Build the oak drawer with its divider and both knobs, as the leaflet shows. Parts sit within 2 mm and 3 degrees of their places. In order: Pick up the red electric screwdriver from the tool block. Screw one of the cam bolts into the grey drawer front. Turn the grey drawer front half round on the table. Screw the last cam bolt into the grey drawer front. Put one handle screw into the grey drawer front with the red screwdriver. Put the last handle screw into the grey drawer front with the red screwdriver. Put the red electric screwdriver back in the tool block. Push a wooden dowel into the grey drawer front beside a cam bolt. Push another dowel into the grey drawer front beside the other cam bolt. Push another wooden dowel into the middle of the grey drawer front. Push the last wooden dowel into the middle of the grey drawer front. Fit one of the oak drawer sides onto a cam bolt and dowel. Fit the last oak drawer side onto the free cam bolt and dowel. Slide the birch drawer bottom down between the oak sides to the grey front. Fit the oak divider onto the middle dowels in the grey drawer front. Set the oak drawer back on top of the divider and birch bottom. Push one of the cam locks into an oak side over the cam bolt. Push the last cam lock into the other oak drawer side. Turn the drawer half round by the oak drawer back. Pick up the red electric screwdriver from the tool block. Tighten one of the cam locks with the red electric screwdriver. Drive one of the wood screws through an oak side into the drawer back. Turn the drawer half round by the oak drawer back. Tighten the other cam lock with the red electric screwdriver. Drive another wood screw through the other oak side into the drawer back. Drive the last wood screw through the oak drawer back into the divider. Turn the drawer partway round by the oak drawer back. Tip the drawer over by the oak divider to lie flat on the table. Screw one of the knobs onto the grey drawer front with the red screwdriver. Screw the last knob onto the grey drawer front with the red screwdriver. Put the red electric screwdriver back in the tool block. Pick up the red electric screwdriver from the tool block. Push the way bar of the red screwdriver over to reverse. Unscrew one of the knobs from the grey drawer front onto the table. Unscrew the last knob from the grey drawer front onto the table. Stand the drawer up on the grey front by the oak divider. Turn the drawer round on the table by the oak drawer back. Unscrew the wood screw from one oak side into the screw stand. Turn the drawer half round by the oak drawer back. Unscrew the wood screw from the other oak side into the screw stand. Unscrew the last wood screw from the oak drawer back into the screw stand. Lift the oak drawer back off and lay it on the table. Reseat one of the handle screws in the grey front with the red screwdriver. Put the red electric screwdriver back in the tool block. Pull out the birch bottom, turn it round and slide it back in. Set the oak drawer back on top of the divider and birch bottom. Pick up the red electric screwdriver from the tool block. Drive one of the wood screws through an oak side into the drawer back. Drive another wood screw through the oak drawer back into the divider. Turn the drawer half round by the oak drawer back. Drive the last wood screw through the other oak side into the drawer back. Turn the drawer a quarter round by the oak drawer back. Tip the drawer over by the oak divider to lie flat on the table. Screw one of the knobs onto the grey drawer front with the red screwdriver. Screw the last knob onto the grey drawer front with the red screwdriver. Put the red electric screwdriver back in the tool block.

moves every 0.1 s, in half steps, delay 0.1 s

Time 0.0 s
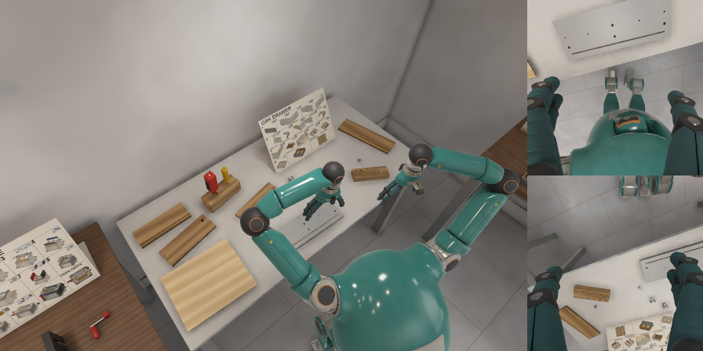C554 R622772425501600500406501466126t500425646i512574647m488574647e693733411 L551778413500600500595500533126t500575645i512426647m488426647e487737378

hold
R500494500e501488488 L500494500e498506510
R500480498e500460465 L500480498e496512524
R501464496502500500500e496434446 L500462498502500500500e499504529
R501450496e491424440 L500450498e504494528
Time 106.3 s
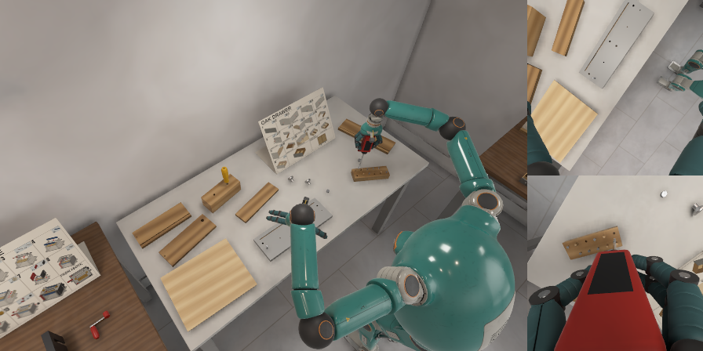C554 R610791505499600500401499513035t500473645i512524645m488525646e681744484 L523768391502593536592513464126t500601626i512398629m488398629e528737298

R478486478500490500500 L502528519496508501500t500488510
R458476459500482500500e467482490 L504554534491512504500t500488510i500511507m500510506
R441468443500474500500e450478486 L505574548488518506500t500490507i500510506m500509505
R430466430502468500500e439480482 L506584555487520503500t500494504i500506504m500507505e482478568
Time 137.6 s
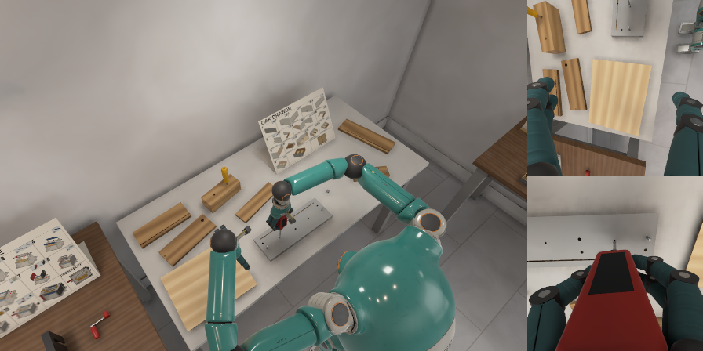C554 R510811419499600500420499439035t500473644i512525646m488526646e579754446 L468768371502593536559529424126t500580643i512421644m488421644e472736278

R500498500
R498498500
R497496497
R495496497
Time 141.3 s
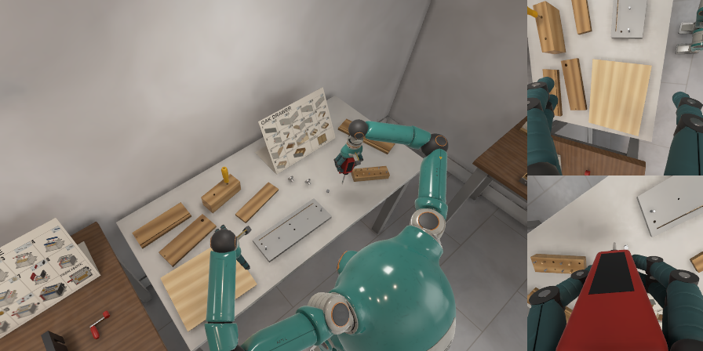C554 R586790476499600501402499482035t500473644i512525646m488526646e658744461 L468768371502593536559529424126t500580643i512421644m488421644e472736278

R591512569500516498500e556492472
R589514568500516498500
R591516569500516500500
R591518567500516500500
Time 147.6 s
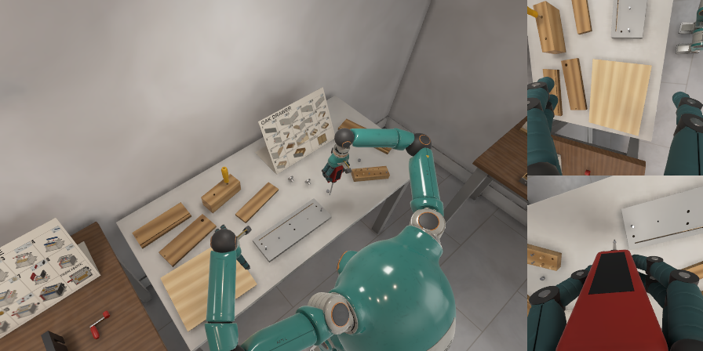C554 R569791464499600501409500458035t500473644i512525646m488526646e640747465 L468768371501593536559529424126t500580643i512421644m488421644e472736278

R414532439500480500500
R421530444500482502500
R440524457500486502500
R465514473500492502500
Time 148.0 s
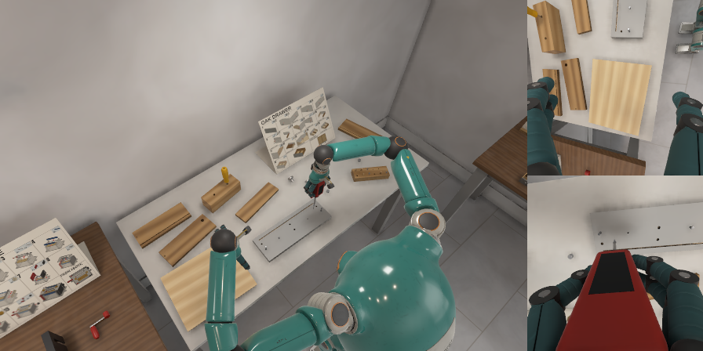C554 R547799449499600501418500443035t500473644i512525646m488526646e619751465 L468768371501593536559529424126t500580643i512421644m488421644e472736278

R484506488500496502500
R497500497
hold
hold
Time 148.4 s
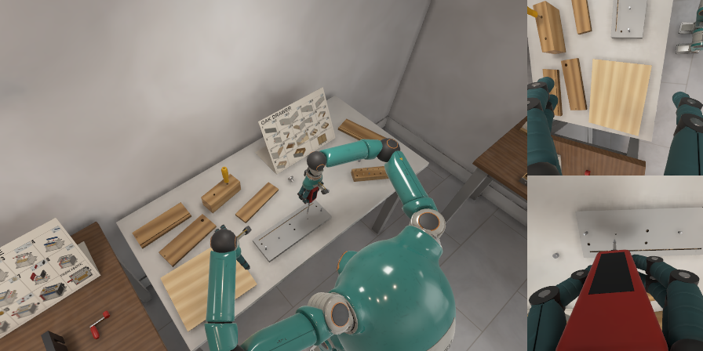C554 R542802446499600500420499439035t500473644i512525646m488526646e614752464 L468768371501593536559529424126t500580643i512421644m488421644e472736278

hold
R501508494
R502516490
R503520488
R503518488
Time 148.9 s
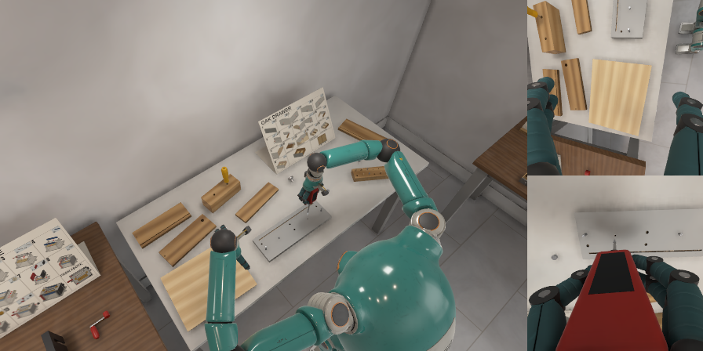C554 R542803445498600500420499439035t500473644i512525646m488526646e615753464 L468768371501593536559529424126t500580643i512421644m488421644e472736278

R502512492
hold
hold
hold
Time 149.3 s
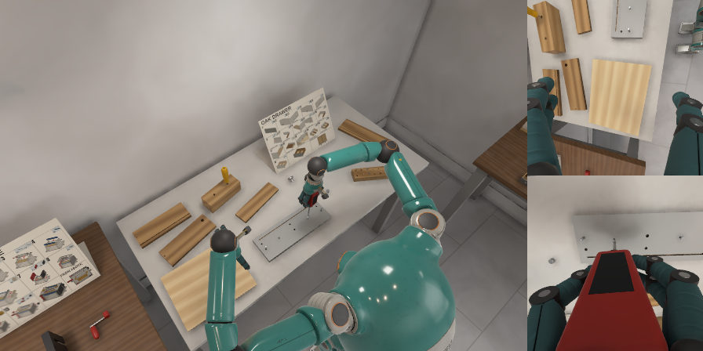C554 R543807443499600500420499439035t500473644i512525646m488526646e615755464 L468768371502593536559529424126t500580643i512421644m488421644e472736278

R500500500
R500504500
R500506500
R500506500
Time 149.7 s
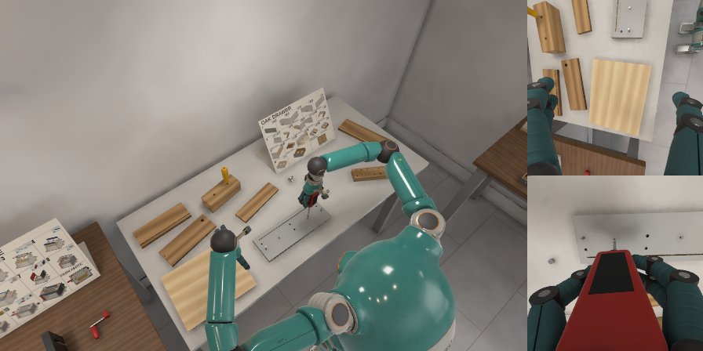C554 R543807443499600500420499439035t500473644i512525646m488526646e615755464 L468768371501593536559529424126t500580643i512421644m488421644e472736278

R500508500
R500498500
hold
hold
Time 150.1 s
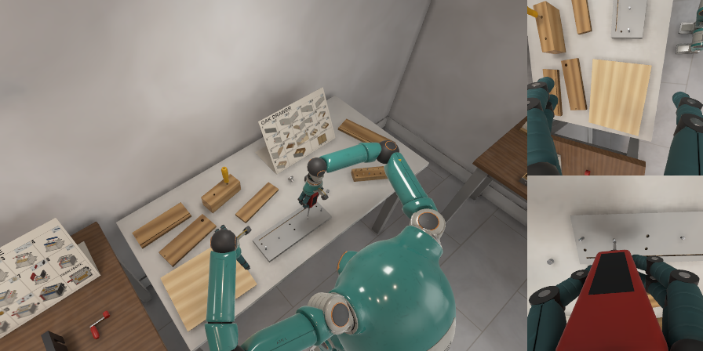C554 R543808443499600500420499439035t500473644i512525646m488526646e614756464 L468768371501593536559529424126t500580643i512421644m488421644e472736278

hold
hold
hold
R502498500
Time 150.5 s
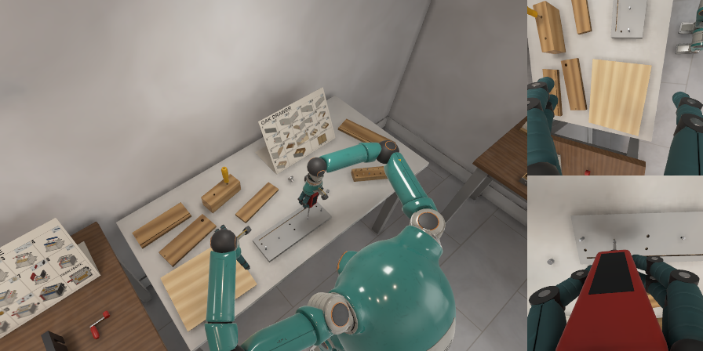C554 R543808443499600500420499439035t500473644i512525646m488526646e614756464 L468768371502593536559529424126t500580643i512421644m488421644e472736278

R502492499
R504486499
hold
R500494500
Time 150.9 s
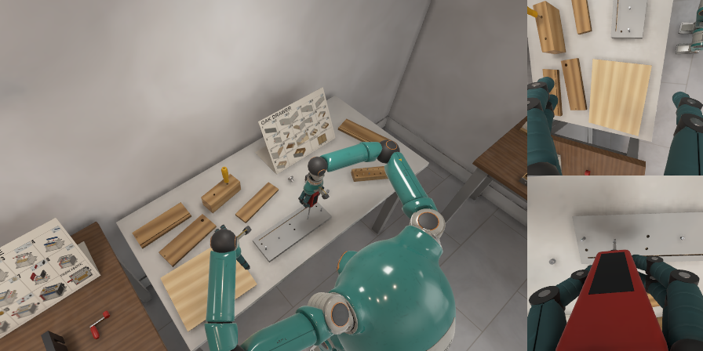C554 R543806443499600500420499440035t500473644i512525646m488526646e615755464 L468768371501593536559529424126t500580643i512421644m488421644e472736278

hold
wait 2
R500500498
R500504500
R500508500
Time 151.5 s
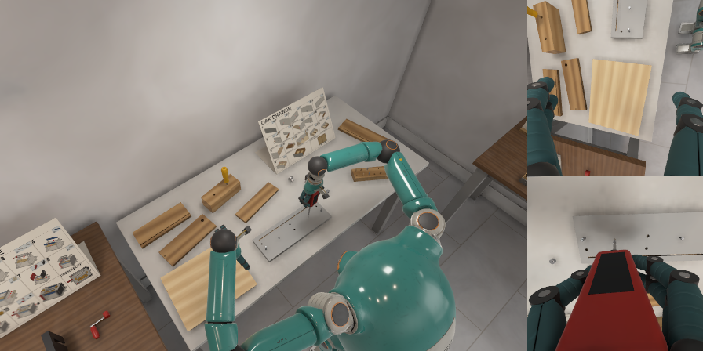C554 R543806443498600500420499439035t500473644i512525646m488526646e615755464 L468768371501593536559529424126t500580643i512421644m488421644e472736278

R500508500
R500508498
R500508498
R500508500
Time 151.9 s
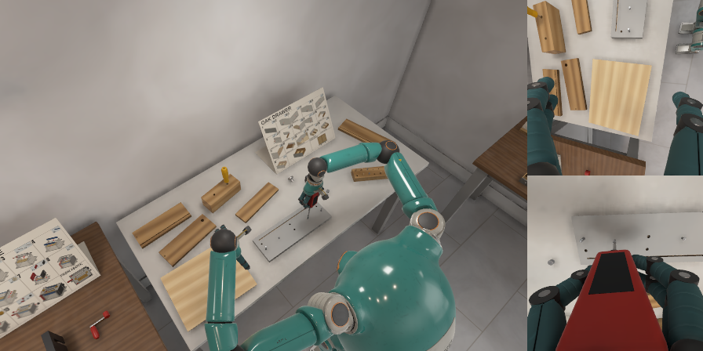C554 R543808443498600500420499439035t500473644i512525646m488526646e615756464 L468768371501593536559529424126t500580643i512421644m488421644e472736278

R502508500
R502508500
R500506500
hold
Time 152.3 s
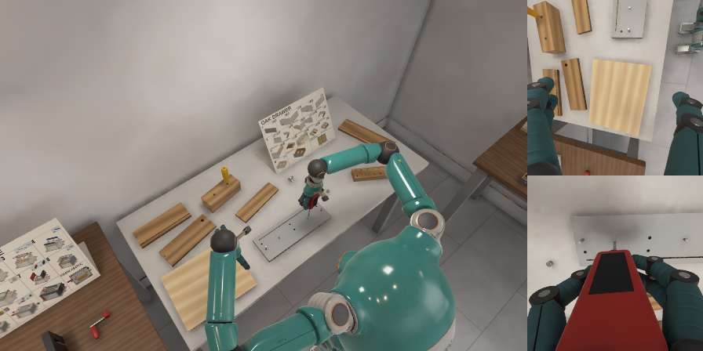C554 R543811443499600500420499439035t500473644i512525646m488526646e615757465 L468768371502593536559529424126t500580643i512421644m488421644e472736278

hold
hold
R502496500
R505496503
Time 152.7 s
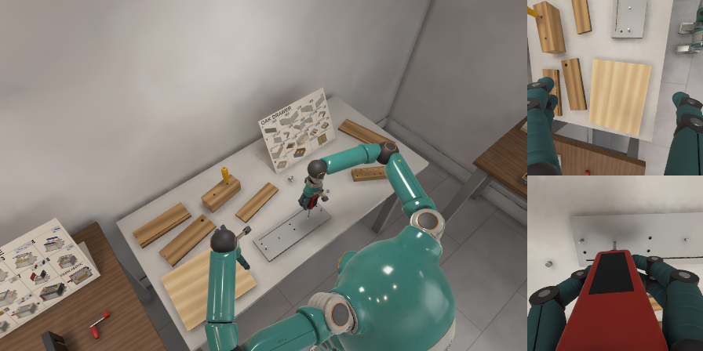C554 R543811443499600500420499439035t500473644i512525646m488526646e615757465 L468768371501593536559529424126t500580643i512421644m488421644e472736278

R507496506
R507496506
R507494506
R507492506
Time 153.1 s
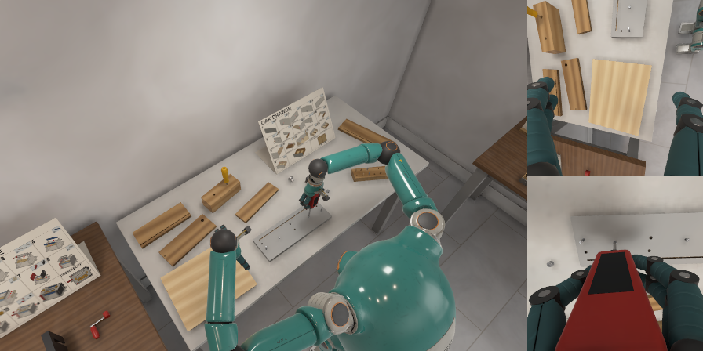C554 R544811444498600500420499439035t500473644i512525646m488526646e616757465 L468768371502593536559529424126t500580643i512421644m488421644e472736278

R509482506
R511470507
R509456506
R509452506500500498500
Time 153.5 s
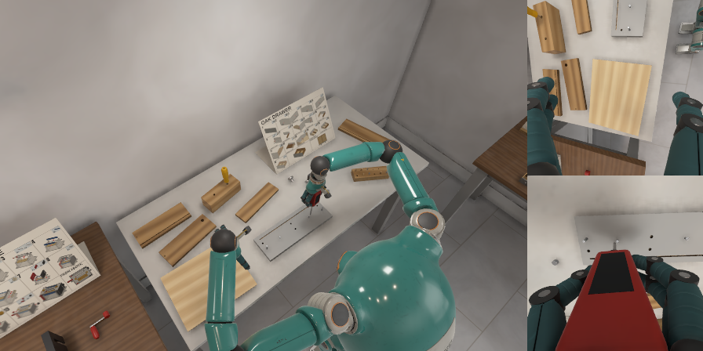C554 R546808445498600500420499440035t500473644i512525646m488526646e618756465 L468768371502593536559529424126t500580643i512421644m488421644e472736278

R505468503
hold
hold
hold
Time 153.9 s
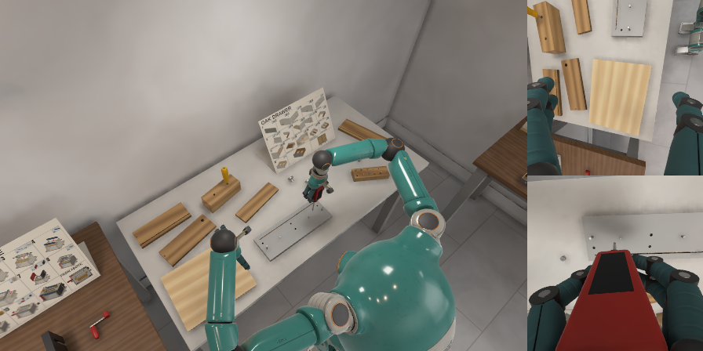C554 R547801446499600500420500439035t500473644i512525646m488526646e619752465 L468768371502593536559529424126t500580643i512421644m488421644e472736278

hold
R500498500 B503503500
B508507500
B513512500
B519517500
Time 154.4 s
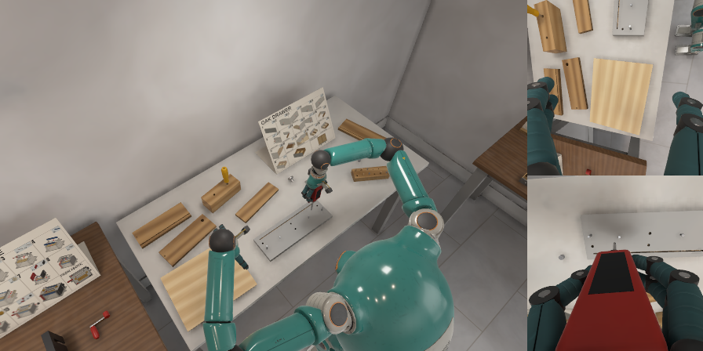C554 R545801446499600501420499439035t500473644i512525646m488526646e617752465 L465767371501593536559529424126t500580643i512421644m488421644e471736279

B524522501
B528526501
B532530501
B535532500
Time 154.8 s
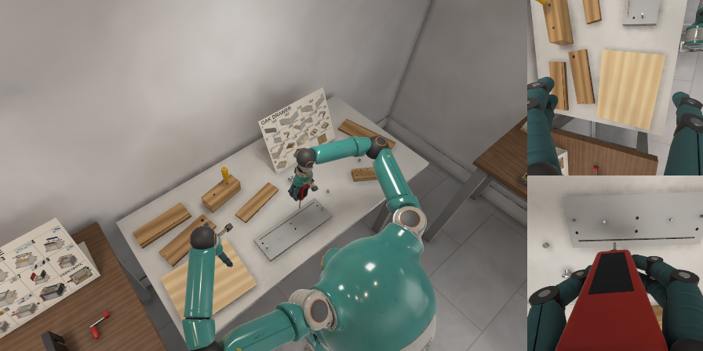C554 R530801449499600500421499439035t500473644i512525646m488526646e604753468 L451768374501593536559529424126t500580643i512421644m488421644e458736281

B537534500
B539536501
B539537501
B540538501
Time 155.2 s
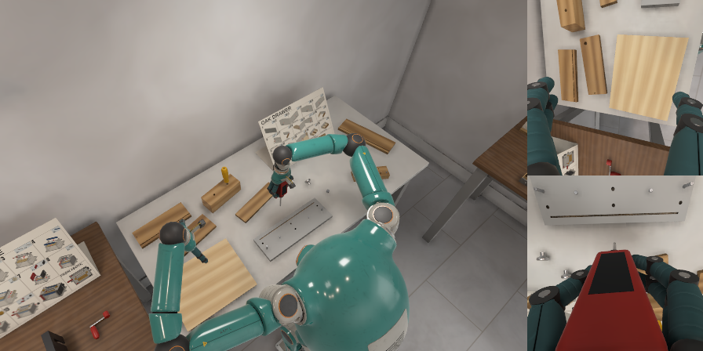C554 R508801453499600500421500439035t500473644i512525646m488526646e583753471 L429768377501593536559529425126t500580643i512421644m488421644e437736284

B540537500
B538535500
B535533501
B533531501
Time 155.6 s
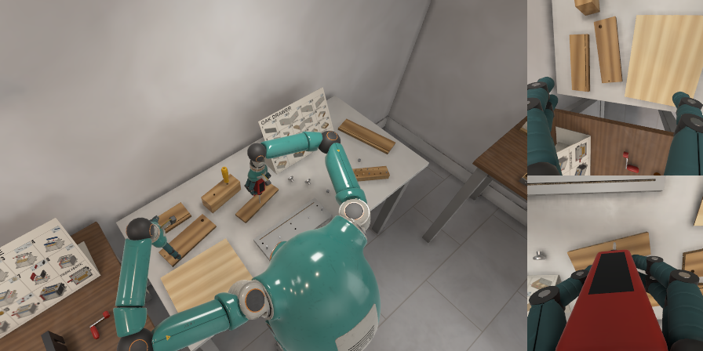C554 R485801457499600500421500439035t500473644i512525646m488526646e559753475 L405768381501593536559528425126t500580643i512421644m488421644e414736288

B530527501
B525523500
B520519500
B515514500
